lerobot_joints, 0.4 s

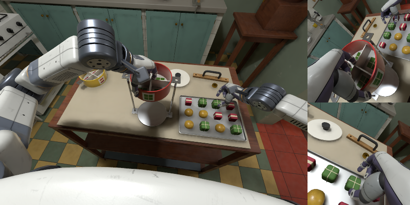R joints 49 68 -68 115 43 -47 63, 530 -260 76, 4 24 -97, 100 0 4, 30, tips 15 16 125, 15 78 125, 6 44 74, -10 40 66, -21 39 60. L joints 65 39 -52 136 61 -95 48, 419 77 254, 0 0 -100, -83 55 0, 48, tips 16 -4 125, 15 -90 126, 6 -45 63, -10 -43 56, -22 -42 51. Torso joints 743. Base. Head 7 56. Camera 121 10 602, 56 7 -83, 13 -99 0
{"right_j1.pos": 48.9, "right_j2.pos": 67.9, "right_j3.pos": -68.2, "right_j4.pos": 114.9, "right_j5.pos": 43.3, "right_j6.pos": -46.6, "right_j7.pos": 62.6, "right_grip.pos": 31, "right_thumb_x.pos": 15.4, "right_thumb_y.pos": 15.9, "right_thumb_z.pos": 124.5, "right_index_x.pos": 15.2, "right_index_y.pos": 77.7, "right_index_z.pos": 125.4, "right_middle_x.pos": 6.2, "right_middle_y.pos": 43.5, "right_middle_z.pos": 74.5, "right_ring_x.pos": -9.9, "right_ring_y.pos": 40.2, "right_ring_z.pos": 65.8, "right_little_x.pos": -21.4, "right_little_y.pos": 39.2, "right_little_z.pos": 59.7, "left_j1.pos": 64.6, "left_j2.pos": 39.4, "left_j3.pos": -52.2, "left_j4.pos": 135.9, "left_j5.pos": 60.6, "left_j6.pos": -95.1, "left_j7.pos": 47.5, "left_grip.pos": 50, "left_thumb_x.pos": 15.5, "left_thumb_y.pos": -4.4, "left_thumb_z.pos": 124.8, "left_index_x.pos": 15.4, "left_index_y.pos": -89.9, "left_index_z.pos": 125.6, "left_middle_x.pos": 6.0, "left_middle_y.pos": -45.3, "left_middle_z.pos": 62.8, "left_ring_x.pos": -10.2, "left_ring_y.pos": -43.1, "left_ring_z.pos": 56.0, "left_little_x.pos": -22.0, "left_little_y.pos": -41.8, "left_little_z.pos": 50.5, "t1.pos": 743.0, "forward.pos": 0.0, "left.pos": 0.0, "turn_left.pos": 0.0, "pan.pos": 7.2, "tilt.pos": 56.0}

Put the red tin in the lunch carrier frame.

{"right_j1.pos": 48.9, "right_j2.pos": 67.9, "right_j3.pos": -68.2, "right_j4.pos": 115.0, "right_j5.pos": 43.3, "right_j6.pos": -46.7, "right_j7.pos": 62.7, "right_grip.pos": 31, "right_thumb_x.pos": 15.5, "right_thumb_y.pos": 15.8, "right_thumb_z.pos": 124.5, "right_index_x.pos": 15.4, "right_index_y.pos": 78.1, "right_index_z.pos": 125.4, "right_middle_x.pos": 6.2, "right_middle_y.pos": 43.6, "right_middle_z.pos": 75.1, "right_ring_x.pos": -10.0, "right_ring_y.pos": 40.2, "right_ring_z.pos": 65.9, "right_little_x.pos": -21.2, "right_little_y.pos": 39.3, "right_little_z.pos": 59.7, "left_j1.pos": 63.0, "left_j2.pos": 40.0, "left_j3.pos": -53.0, "left_j4.pos": 136.4, "left_j5.pos": 58.7, "left_j6.pos": -93.7, "left_j7.pos": 47.2, "left_grip.pos": 34, "left_thumb_x.pos": 16.0, "left_thumb_y.pos": -20.3, "left_thumb_z.pos": 124.8, "left_index_x.pos": 16.1, "left_index_y.pos": -73.7, "left_index_z.pos": 125.4, "left_middle_x.pos": 6.1, "left_middle_y.pos": -45.4, "left_middle_z.pos": 62.8, "left_ring_x.pos": -10.6, "left_ring_y.pos": -42.6, "left_ring_z.pos": 55.9, "left_little_x.pos": -21.6, "left_little_y.pos": -41.8, "left_little_z.pos": 50.4, "t1.pos": 743.1, "forward.pos": 0.0, "left.pos": -0.1, "turn_left.pos": 0.0, "pan.pos": 7.4, "tilt.pos": 55.9}
